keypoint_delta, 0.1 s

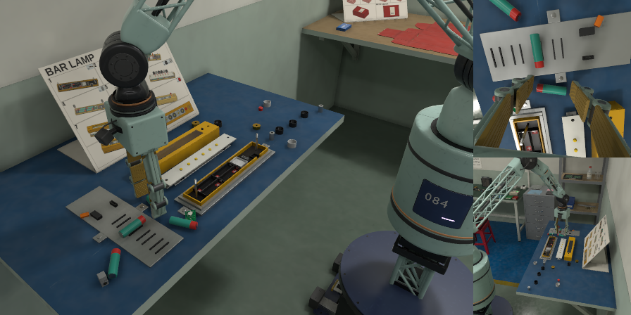R -206 589 670, 0 100 0, -61 0 79, 78. Base. Camera 1408, 0 58 82, 100 0 0

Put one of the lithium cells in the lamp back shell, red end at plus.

R501500500484500517511500483 B500500500
